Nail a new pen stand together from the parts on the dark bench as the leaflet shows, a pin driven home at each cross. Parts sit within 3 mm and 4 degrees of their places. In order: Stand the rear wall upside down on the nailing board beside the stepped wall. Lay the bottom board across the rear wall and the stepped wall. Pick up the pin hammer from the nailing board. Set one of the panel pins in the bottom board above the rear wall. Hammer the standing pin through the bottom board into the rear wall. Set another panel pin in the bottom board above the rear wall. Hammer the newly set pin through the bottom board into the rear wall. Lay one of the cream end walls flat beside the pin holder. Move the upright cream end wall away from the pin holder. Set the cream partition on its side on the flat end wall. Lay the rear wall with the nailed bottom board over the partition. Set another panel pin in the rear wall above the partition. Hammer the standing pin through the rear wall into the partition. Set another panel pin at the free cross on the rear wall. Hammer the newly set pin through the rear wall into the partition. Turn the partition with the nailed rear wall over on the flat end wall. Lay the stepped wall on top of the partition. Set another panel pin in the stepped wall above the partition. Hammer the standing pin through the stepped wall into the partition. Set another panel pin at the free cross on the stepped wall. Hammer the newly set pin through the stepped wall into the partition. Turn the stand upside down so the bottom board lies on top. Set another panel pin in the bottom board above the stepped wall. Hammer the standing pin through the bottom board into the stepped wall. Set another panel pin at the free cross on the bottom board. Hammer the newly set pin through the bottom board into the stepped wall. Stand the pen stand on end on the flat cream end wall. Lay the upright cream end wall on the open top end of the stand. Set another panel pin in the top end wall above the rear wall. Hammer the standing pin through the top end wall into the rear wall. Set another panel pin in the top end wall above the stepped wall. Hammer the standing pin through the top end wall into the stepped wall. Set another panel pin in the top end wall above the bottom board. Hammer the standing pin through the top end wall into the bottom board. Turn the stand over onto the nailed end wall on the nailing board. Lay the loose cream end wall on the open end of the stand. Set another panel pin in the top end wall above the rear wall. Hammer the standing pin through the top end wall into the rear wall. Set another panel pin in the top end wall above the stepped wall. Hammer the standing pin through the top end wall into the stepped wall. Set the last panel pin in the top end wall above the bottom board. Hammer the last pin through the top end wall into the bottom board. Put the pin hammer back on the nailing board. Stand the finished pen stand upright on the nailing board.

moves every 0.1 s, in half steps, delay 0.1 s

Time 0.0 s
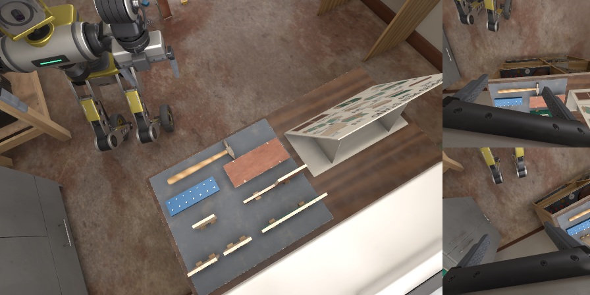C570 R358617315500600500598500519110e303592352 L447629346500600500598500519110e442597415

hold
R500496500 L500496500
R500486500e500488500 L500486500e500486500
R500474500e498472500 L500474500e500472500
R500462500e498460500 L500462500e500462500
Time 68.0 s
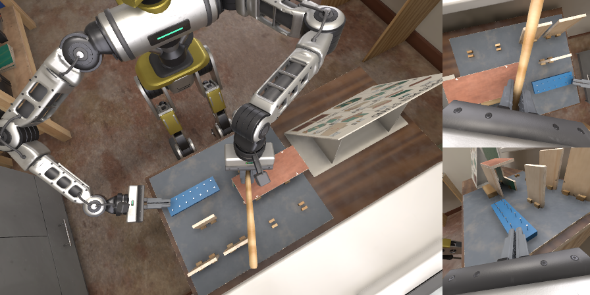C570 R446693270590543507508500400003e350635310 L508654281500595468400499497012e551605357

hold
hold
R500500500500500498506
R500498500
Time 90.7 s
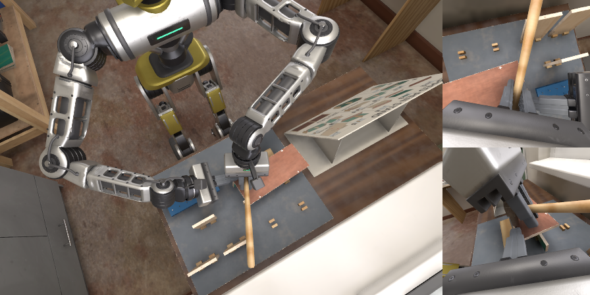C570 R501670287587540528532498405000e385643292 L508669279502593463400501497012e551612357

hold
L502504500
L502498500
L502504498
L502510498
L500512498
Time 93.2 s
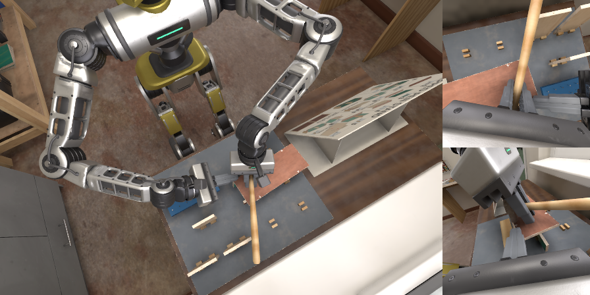C570 R501670287587540528532499405000e385643292 L512670281503593464400502497012e553612359

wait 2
R498508500 L498490498
R498498500 L491468498e498474500
R499500496 L485434495
R501506496 L479418498
R503514495 L481426498
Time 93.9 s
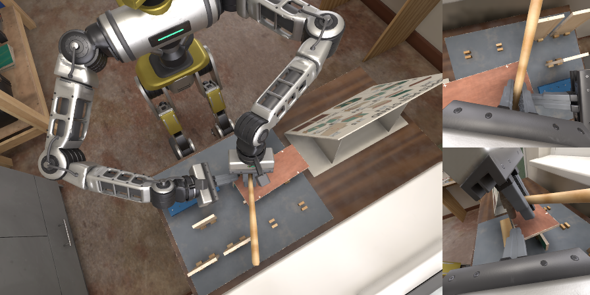C570 R501670287586542529532500405000e385642291 L510664281502593463400501497012e552608359

R502522500 L487450498
R497524505 L496476499
R492522510
L502500498
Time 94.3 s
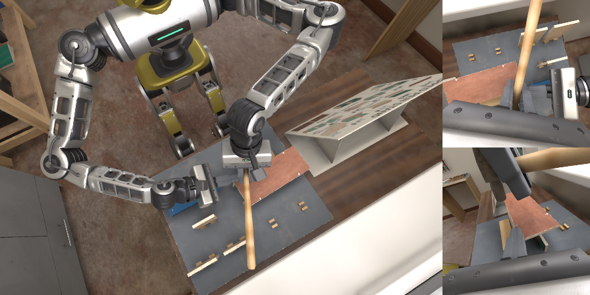C570 R502670287587540528532499405000e385643292 L507652281502593463400501497012e551602358

hold
hold
L502520500
L506620501
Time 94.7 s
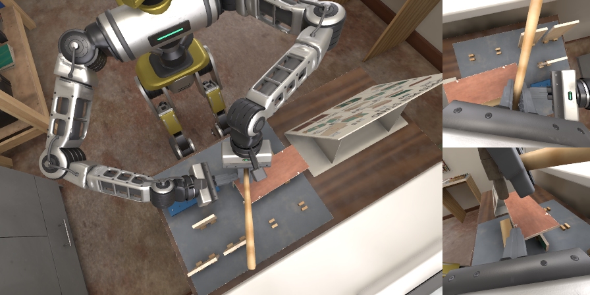C570 R501670287587540528532499405000e385643292 L507652281502593463400501497012e551602358

L511690504
L504550501
L496394501
L495390487
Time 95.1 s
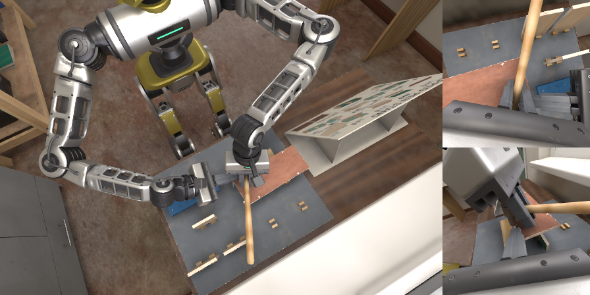C570 R501670288587540528532498405000e385643292 L508669282502594465400501497012e552611357

L496470499
L502548498
L503566495e502522498
L502558498
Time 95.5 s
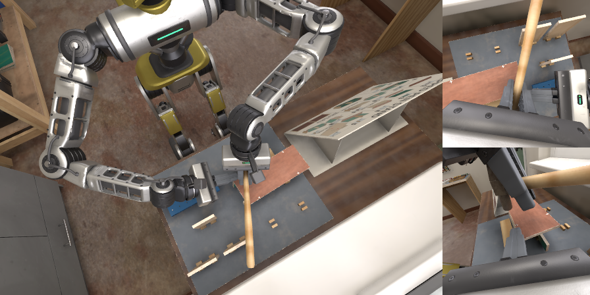C570 R501670287587540528532499405000e385643292 L508659281502593463400501497012e551607357

L500542500
L500530500
L502520498
L502512498
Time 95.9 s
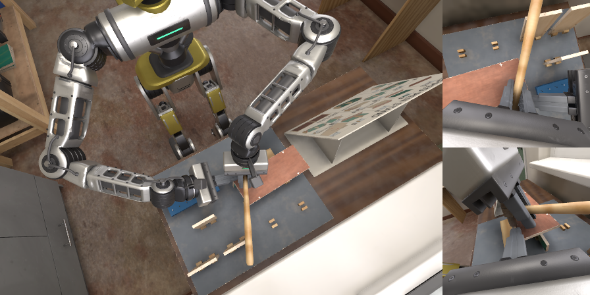C570 R501670287587540528532499405000e385643292 L508669281502593463400501497012e551611357

hold
hold
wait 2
R498508500 L502494498
R498498500 L502474498
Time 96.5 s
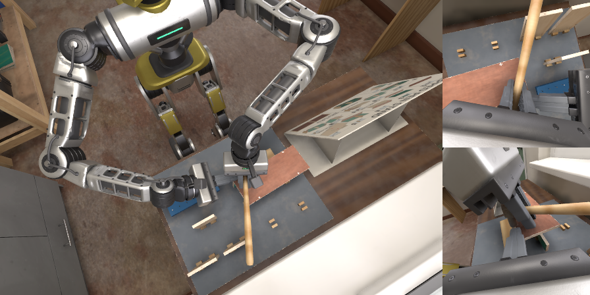C570 R501670287587540528531499405000e385643292 L508669281502593464400501497012e551611357

R501500496 L501446496
R502506491 L498430500
R503514493 L498438500
R500522498 L500456500
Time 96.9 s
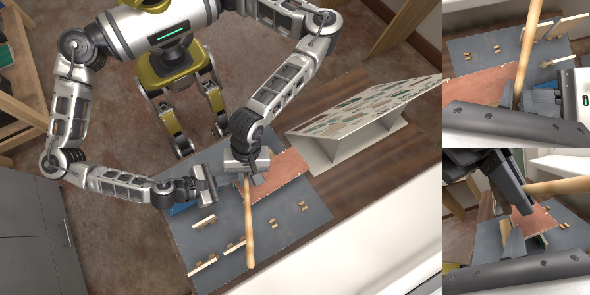C570 R502670286586542529532499405000e385642291 L508658280502593463400501497012e551606357

R497524505 L502478498
R493522507 L500494498
R493522507
hold
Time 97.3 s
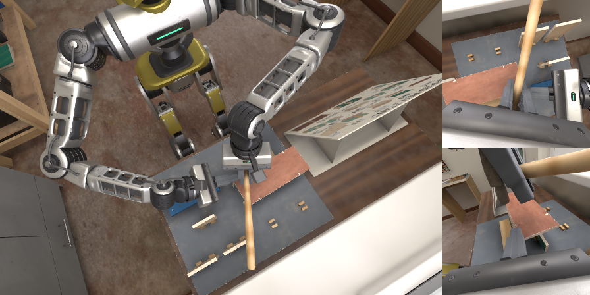C570 R501670287587540528532499405000e385643292 L508654280502593463400501497012e551604357

hold
L502516500
L506604501
L511666502
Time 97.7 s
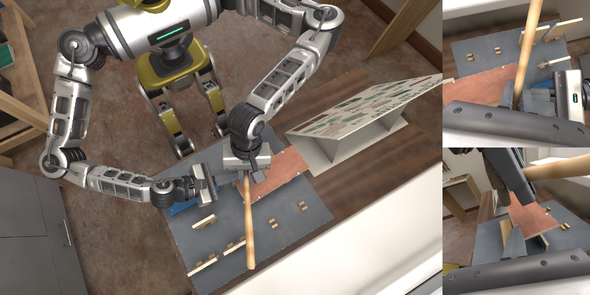C570 R501670287587540529532499405000e385643292 L508657280503593463400502497012e551604357

L504544501
L495406503
Le496452501
L498492498
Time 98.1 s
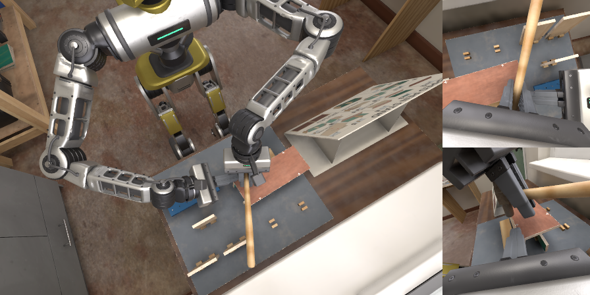C570 R502670287587540528532499405000e385643292 L508657280502593463400501497012e551608357

L502560498
L503568495
L502550498
L500530500
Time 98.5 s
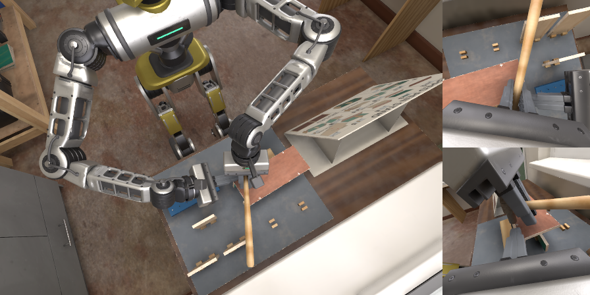C570 R501670287587540528532499405000e385643292 L508668280502593463400501497012e551610357

L500514500
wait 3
R498522500
hold
hold
L503504493
L504498491
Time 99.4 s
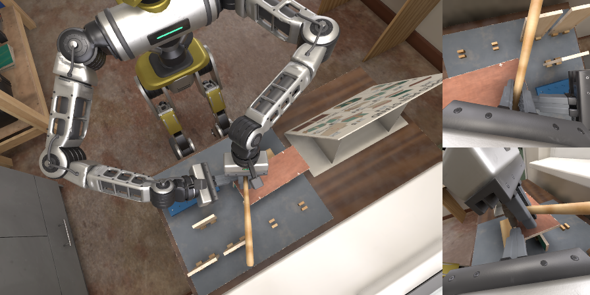C570 R501670287587540528532499405000e385643292 L508669280502593463400501497012e551611357

L506502491
L503510495
L502512498
hold
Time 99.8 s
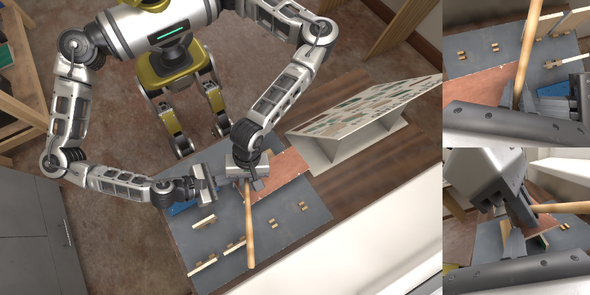C570 R501670287587540528532499405000e385643292 L508669279502593463400501497012e550611356

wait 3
L502514498
L502518498
L503526495
L503532495
L504534497
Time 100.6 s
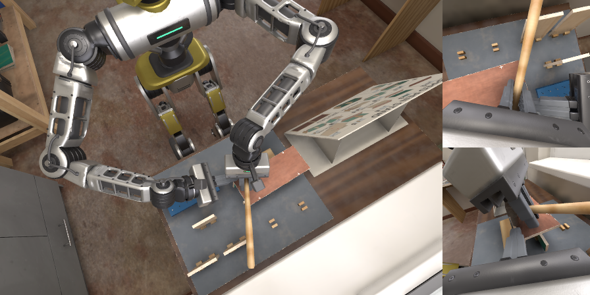C570 R501670287587540528531498405000e385643292 L508669279502593464400501497012e550612356

hold
hold
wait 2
L505544497
L507552496
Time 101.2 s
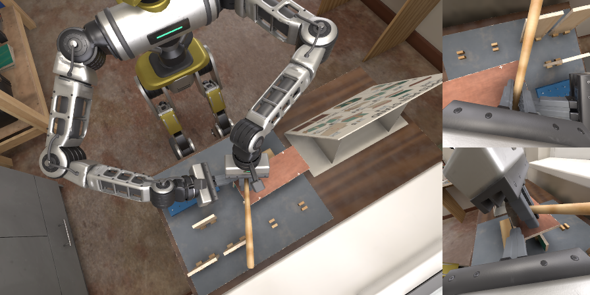C570 R501670287587540528531498405000e385643292 L508669279502593464400501497012e550612356

L507554496
L507554496
hold
hold
L507554496
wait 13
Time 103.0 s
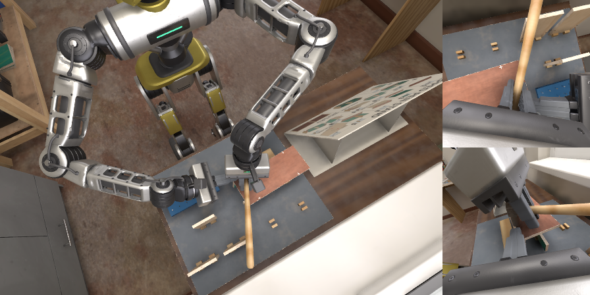C570 R501670287587540528531498405000e385643292 L508670279501594465400500497012e550612356

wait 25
L507550496
L507540496
L505526497
L504518497
L502510498
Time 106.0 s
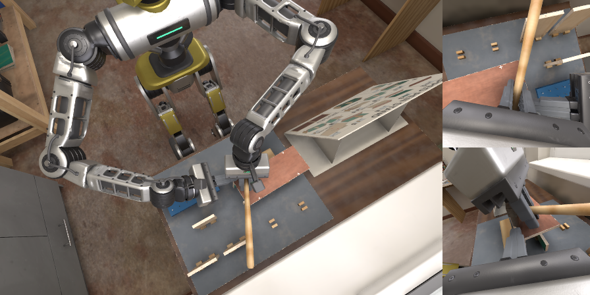C570 R501670287587540528531498405000e385643292 L508670279502593464400501497012e550612356

L502508498
hold
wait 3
L502516498
L502522498
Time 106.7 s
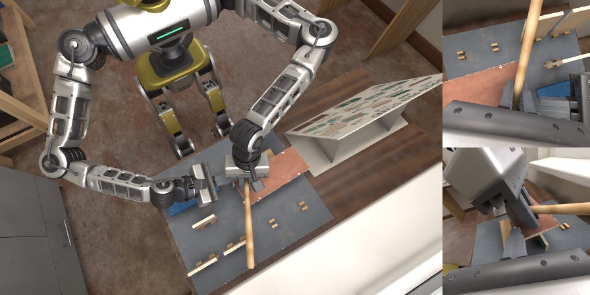C570 R501670287587540528531499405000e385643292 L508669279502593464400501497012e550612356

L504532497
L505540495
L505542495
hold
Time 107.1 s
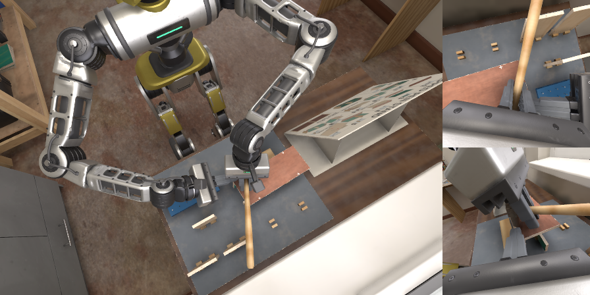C570 R501670287587540528531498405000e385642292 L508670279502593464400501497012e550612356

hold
hold
hold
L505546497
L505550497
L507552496
L507552496
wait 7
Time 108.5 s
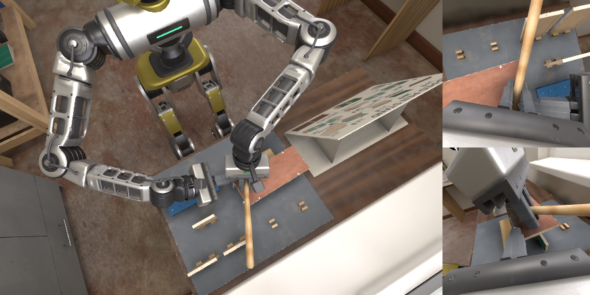C570 R501670287587540528531498405000e385643292 L508670279501594465400500497012e550613356

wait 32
L507548496
L505538497
L505526497
L504518497e503500504
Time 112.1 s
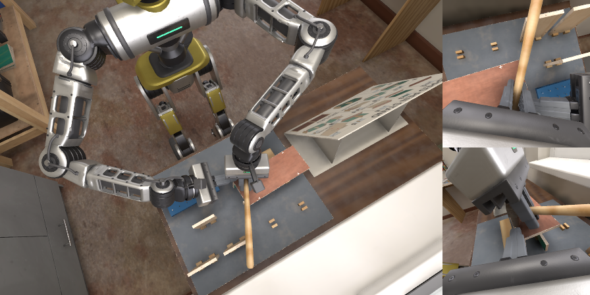C570 R501670287587540528531498405000e385643292 L508670279502594465400501497012e550613356

L502510498e500496500
Le500496500
L502510498
hold
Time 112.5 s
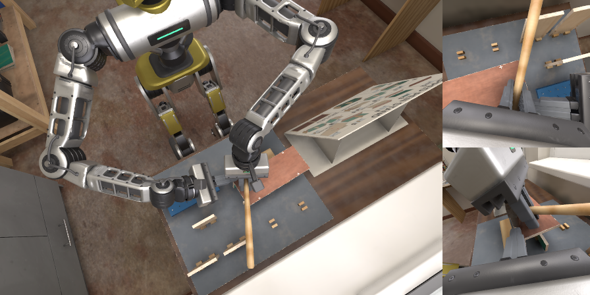C570 R501670287587540528531498405000e385643292 L508670279502593464400501497012e550611356

hold
hold
R491504498 L502494498
R480484492 L502478498
R458470476 L500454498
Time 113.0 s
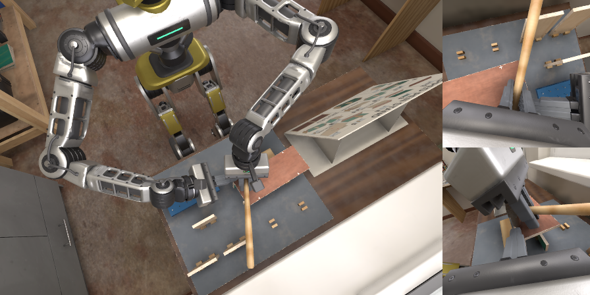C570 R501670287587541529532499405000e384642292 L508669279502593464400501497012e550611356

R436466466500500500512e450470506 L498442502
R412480461500504500500e432474518 L500450502
R398492459500510500500 L500466500
R392500461500512500500 L500482498
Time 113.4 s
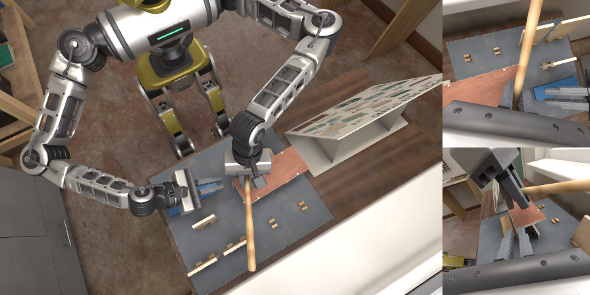C570 R488664280587542527530500405012e374637293 L508659279502593463400501497012e550606357

R392504461500512500500 L502494502
R392506461500514500500 L521500514
R392506461500514500500 L546498527
R392506463500514500500 L572494543
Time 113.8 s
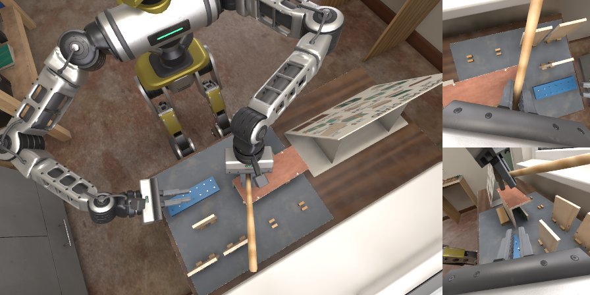C570 R465664272589542519521500402012e357632302 L510657279502593463400501497012e551605358

R394512462500514500500 L590492551
R412538469500512500500 L597492556
R434568479500510500500 L595494554
R472592493 L574496544
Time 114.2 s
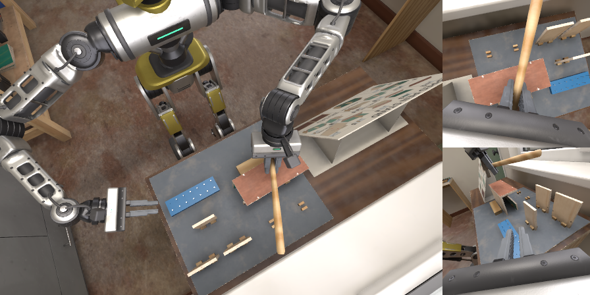C570 R443668264590542509511499401012e347627311 L528655290502593463400501497012e563605372

R500600502 L551498530
R514586507 L526498515
R511562506e517528493
R507532503e509510494
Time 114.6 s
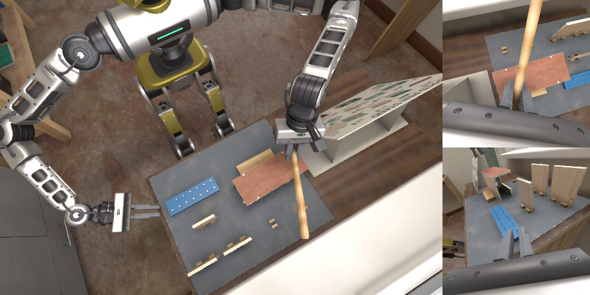C570 R440687263591542508509499400012e349634311 L540655297502593463400501497012e569606383

L500500500
hold
hold
R516504501
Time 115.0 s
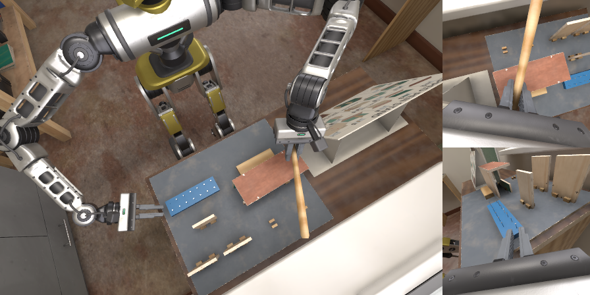C570 R441691264590542507508499400012e350636310 L540655297502593463400501497012e568606382

R531510504
R538512505502502500500
R533512503
R519508502 L500498500
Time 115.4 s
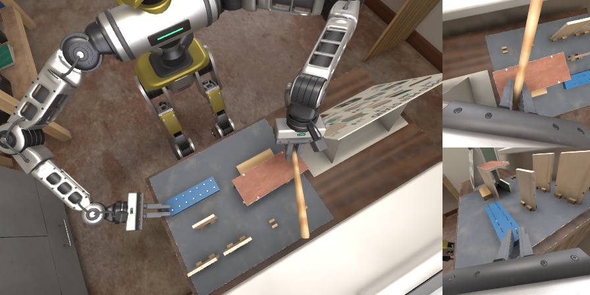C570 R447692264591542507508500400012e353638308 L540655297502593463400501497012e569606382

R506504501
hold
R500500500500500500497
hold
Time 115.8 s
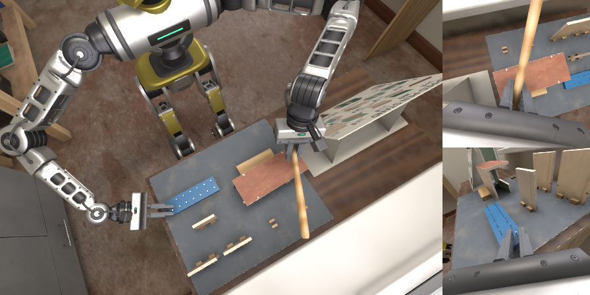C570 R449693265591542507508500400010e354639308 L540655297502593463400501497012e568606382

R500500500500500500497
hold
hold
hold
R498500500500500500497
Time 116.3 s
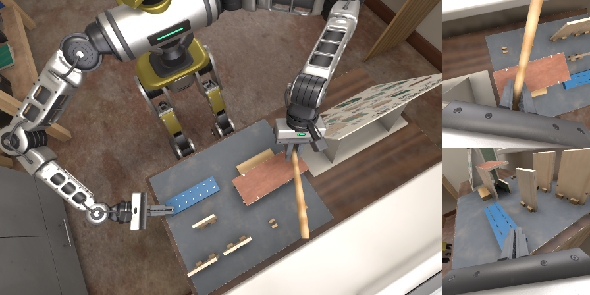C570 R449693265590542507508500400003e354639308 L540655297502593463400501497012e568606382

hold
hold
R500500500500500500506
R500498500
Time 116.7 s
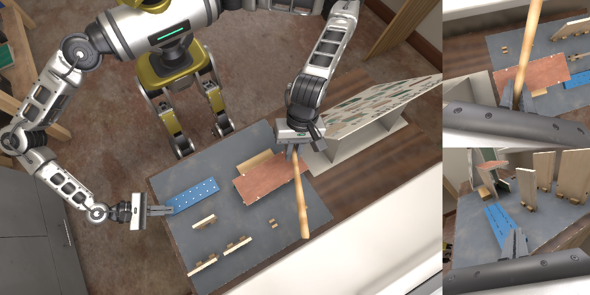C570 R449693265591542507508500400002e354639308 L540655297502593463400501497012e568606382

R498490500
R496484501500500500506
R495482505
R496486509
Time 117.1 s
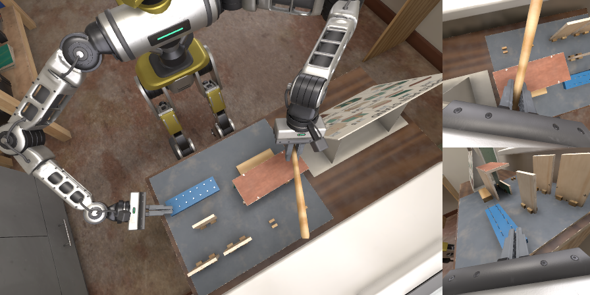C570 R448691265590542507508500400002e353638308 L540655297502593463400501497012e568606382

R497492507
R498500502
R498520500
R498536500
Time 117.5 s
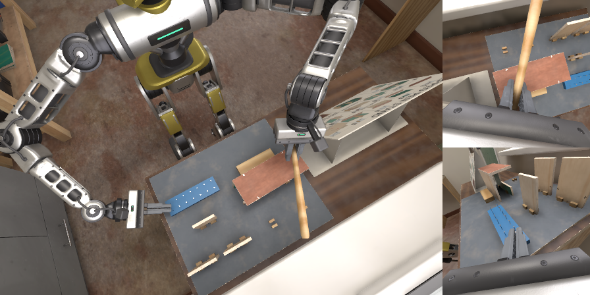C570 R448690266591542507508500400002e352637309 L540655297502593463400501497012e568606382

R498532500
R496524501501500504506
R498516502501500504506
R498512502499500504506
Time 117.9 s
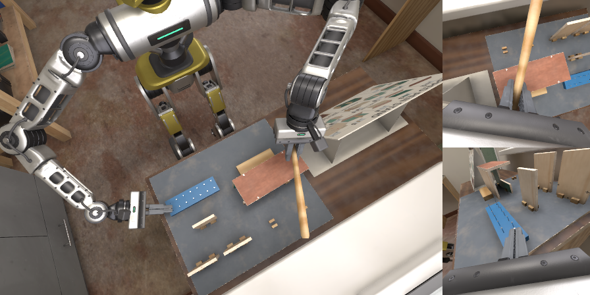C570 R448693266591541507508500400001e353639309 L540655297502593463400501497012e568606382

R498510502500500502506
hold
hold
hold
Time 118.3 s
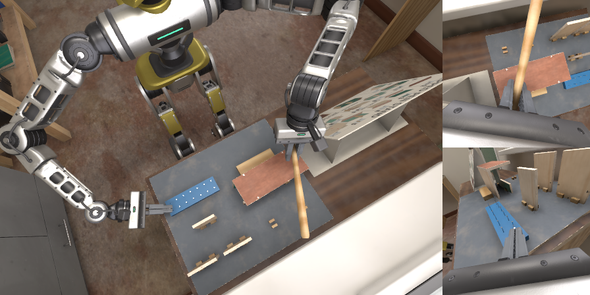C570 R448694266591541507508500400001e353639309 L540655297502593463400501497012e568606382

hold
R500488502501500504490
R500464502
R502436500498496500500
R500422502498494500500
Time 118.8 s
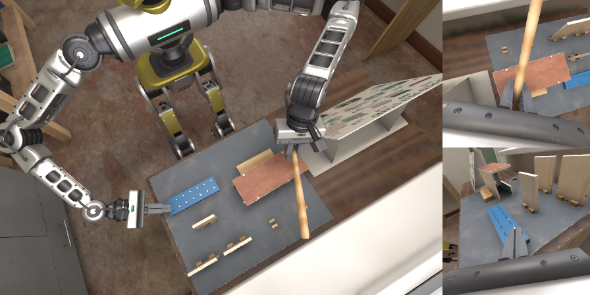C570 R448689266590542507508500400001e352637309 L540655297502593463400501497012e568606382

R505406503500492500500
R514400509500490500500
R545418521500490500500
R576446534500490500500
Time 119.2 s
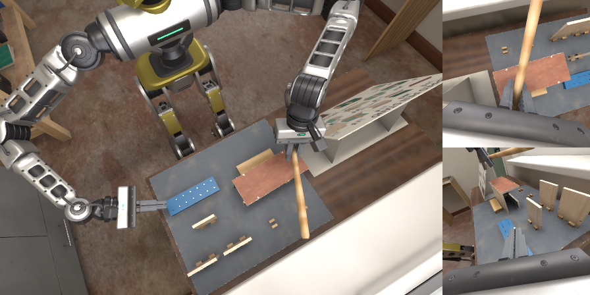C570 R450669267590542512514500401001e349630309 L540655297502593463400501497012e568606382

R596474542500492500500e542514465
R601492545500494500500e551516461
R603500544500494500500e559520459
R603502544500494500500e567520460
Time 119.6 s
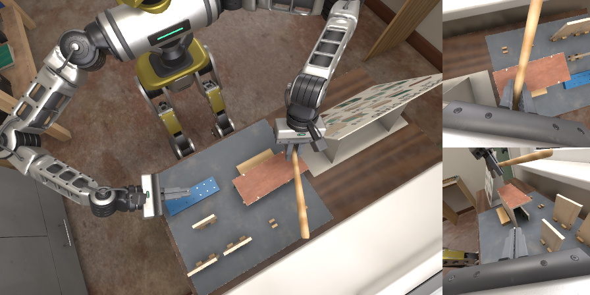C570 R470664276589543518520500402001e357632302 L540655297502593463400501497012e568606382

R603500544500494500500e572516461
R603500544500494500500e580510461
R603500544500494500500
R603500544500494500500
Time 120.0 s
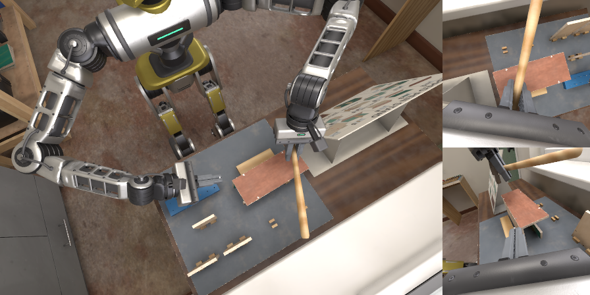C570 R493664286588543522525500403001e373635293 L540655297502593463400501497012e568606382

R601500545500494500500
R601502545500494500500
R602502542500496500500
R601502543500496500500
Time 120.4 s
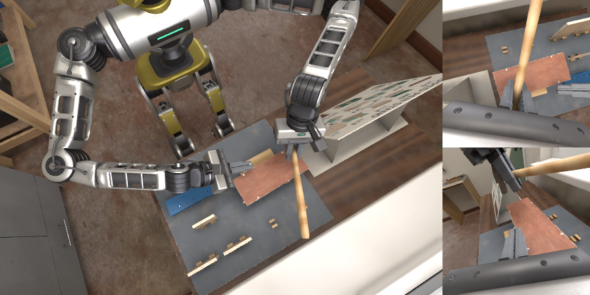C570 R515665296586543527529500404001e393636288 L540655297502593463400501497012e568606382

R594506542500496500500
R583512538
R563516530
R543516522500500500500
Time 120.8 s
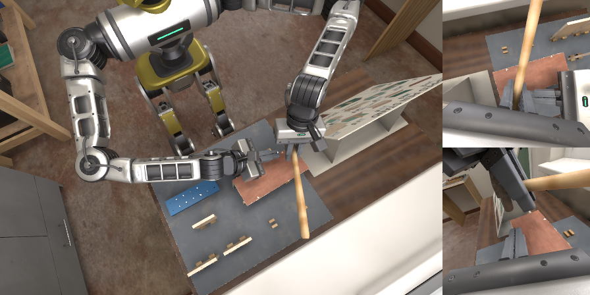C570 R534666305586542529532501405001e413637288 L540655297502593463400501497012e568606382

R520510510
hold
hold
hold
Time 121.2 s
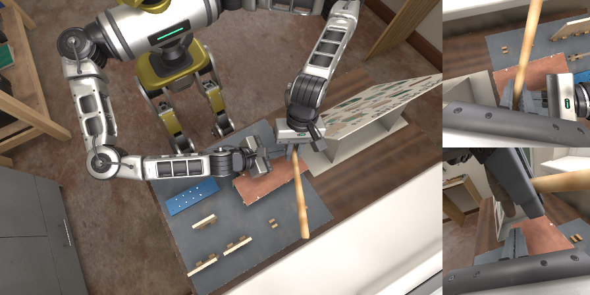C570 R538668307586542529532501405001e419638290 L540655297502593463400501497012e568606382

R500506500498500500500e502492498 L498496500
R500510500498500502500 L494494501
R500510500498500502500
R500508500
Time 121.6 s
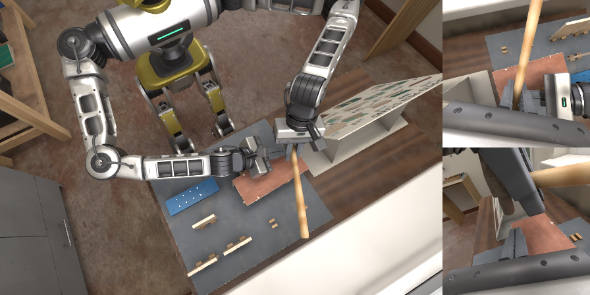C570 R538669307585544529532500405001e420637290 L539654297502593463400501497012e568606382

L500498500
hold
hold
L502510500
L504566501
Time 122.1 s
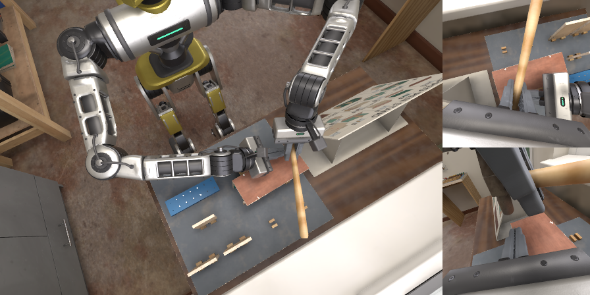C570 R538669306586543528532500405001e420637290 L539654297502593463400501497012e568606382

L507608503500500502500e505540505
L500526502
L498448502
R500506500 L501494496496500499500
